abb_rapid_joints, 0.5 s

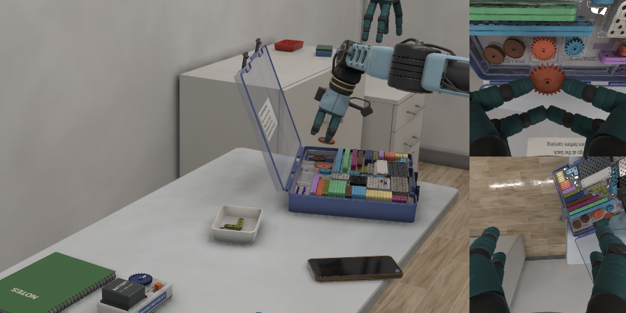R joints 117 25 -94 57 -73 110 127, 558 -194 1091, 0 0 -100, 6 100 0, 112, tips 19 -66 131, 19 66 131, -19 66 131, -19 -66 131. L joints 94 4 -102 57 81 -76 -15, 624 26 854, 31 10 -94, -32 95 0, 28, tips 19 22 109, 19 -22 109, -19 -8 108, -19 6 109. Torso joints 600. Camera -76 1718 1413, 46 -83 -32, -87 -49 2
T_ROB_R: MoveAbsJ [117.1,25.1,-94.0,57.0,-73.4,109.5,127.4], vmax, fine, tool0;
T_ROB_R: g_MoveTo 111.7;
T_ROB_R: Set_thumb [18.6,-65.8,131.2];
T_ROB_R: Set_index [18.6,65.7,131.2];
T_ROB_R: Set_middle [-18.6,65.7,131.2];
T_ROB_R: Set_ring [-18.6,-65.7,131.2];
T_ROB_L: MoveAbsJ [93.7,3.8,-101.8,57.1,80.8,-76.3,-15.5], vmax, fine, tool0;
T_ROB_L: g_MoveTo 27.7;
T_ROB_L: Set_thumb [18.6,21.7,108.7];
T_ROB_L: Set_index [18.6,-22.2,109.3];
T_ROB_L: Set_middle [-18.6,-7.5,108.4];
T_ROB_L: Set_ring [-18.6,5.6,108.7];
Set_torso [600.3];

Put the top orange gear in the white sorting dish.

T_ROB_R: MoveAbsJ [117.1,25.1,-94.1,56.9,-73.4,109.5,127.4], vmax, fine, tool0;
T_ROB_L: MoveAbsJ [105.9,31.2,-98.7,91.4,84.9,-85.2,-11.3], vmax, fine, tool0;
T_ROB_L: g_MoveTo 12.9;
T_ROB_L: Set_thumb [18.6,19.3,107.5];
T_ROB_L: Set_index [18.6,-17.7,106.8];
T_ROB_L: Set_middle [-18.6,-5.0,106.9];
T_ROB_L: Set_ring [-18.6,2.6,106.7];
